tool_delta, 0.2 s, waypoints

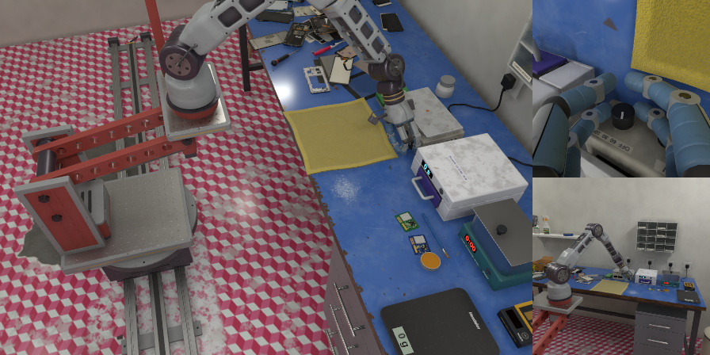R 389 999 944, 31 86 -41, -27 50 82, 7, tips 18 -11 147, 18 12 147, -18 20 149, -18 -17 148. Base. Camera 1784, -2 77 64, 100 3 0

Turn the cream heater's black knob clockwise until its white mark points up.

R500500500484500503500t500500500i500500500m500495499r500506498 B500500500
